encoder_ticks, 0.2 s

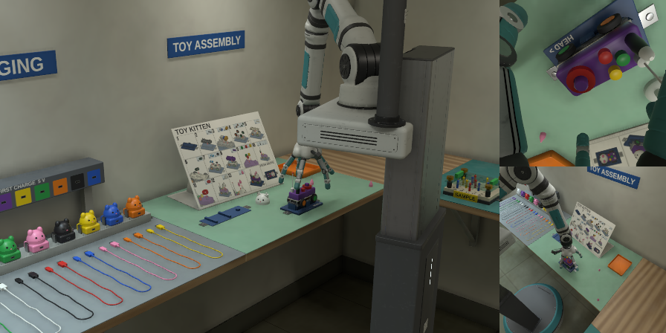R joints 46 54 116 1 11 -37, 351 -303 94, 0 0 -100, 98 -18 0, 158, tips 0 -87 147, 113 -37 129, 52 72 147, -52 72 147, -109 -35 133. Torso joints 871. Base. Camera -467 1634 811, 45 -84 -30, -88 -48 0
2575,2657,3367,2059,2168,1631,158,0,-87,147,113,-37,129,52,72,147,-52,72,147,-109,-35,133,871,0,0,2048

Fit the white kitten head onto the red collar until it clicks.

2557,2636,3370,2056,2186,1638,143,0,-76,146,113,-37,130,46,64,147,-46,64,147,-113,-36,130,871,0,0,2048
